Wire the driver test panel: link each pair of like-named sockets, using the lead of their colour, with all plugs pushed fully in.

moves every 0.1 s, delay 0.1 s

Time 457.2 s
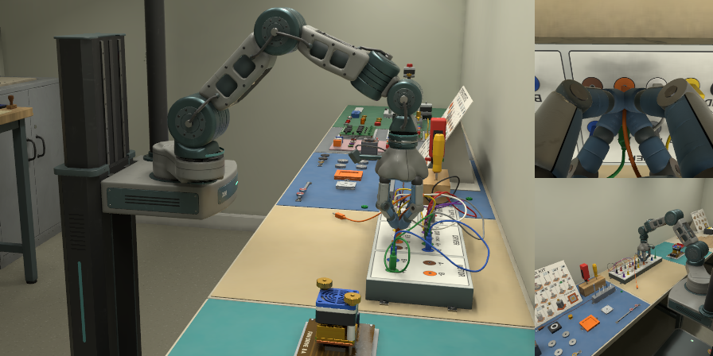C514 R571607594500600499584501555003t500491656i510500656m500512657r489500656e508510611

R500505500t500508496i488500493m500485492
R500508501i487500493m500484491r515500492
R499510501t500509495i486500492m500483490r516500491
R499513501t500510495i485500491m500482489r517500490
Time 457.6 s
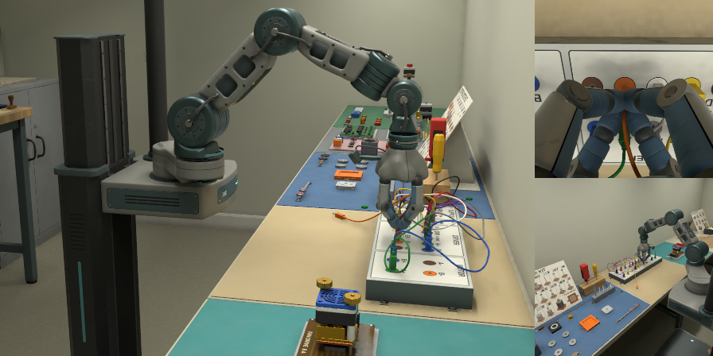C514 R571607594500600499584500555002t500491655i510500655m500512657r489500656e509510611

R500515501t500510494i484500490m500481488r518500489
R500516501t500511494i483500489m500480488
Ri482500488m500479487r519500488
Rt500512493i481500488m500478487r520500488
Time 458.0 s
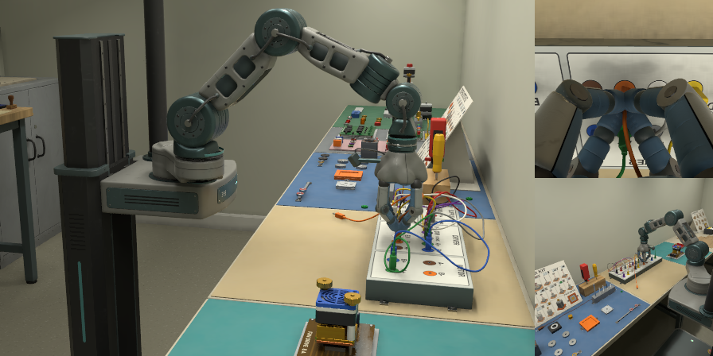C514 R571609594501600499584500555001t500492655i510500655m500512656r490500655e509511611

Rt500513493i480500487m500477486r521500487
Rt500514492i479500486m500476485r522500486
Rm500476484r523500485
R501509501t500508495i486500490m500483489r516500490
R501506501t500495500i501500498m500499497r500500498
R501504501t500484502i514500502m500512501r487500502
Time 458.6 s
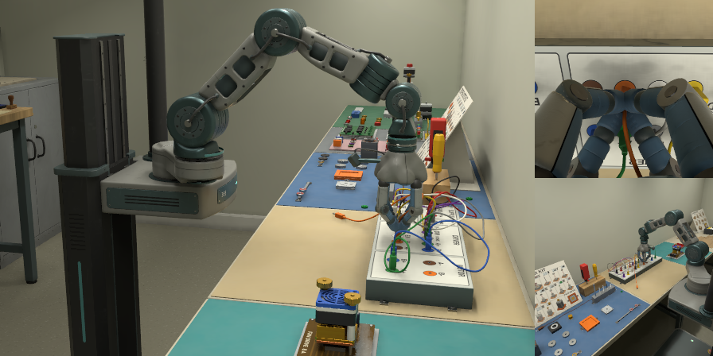C514 R571609594500600499584500555002t500491655i510500655m500512656r490500655e509511611

R500501501t500483503i516500503m500514502r484500503e499504498
R500497501t500483503i517500504m500516503r483500503
R500493500t500494501i508500502m500512502r491500501
R501487500t500499500i502500500m500509501r498500500
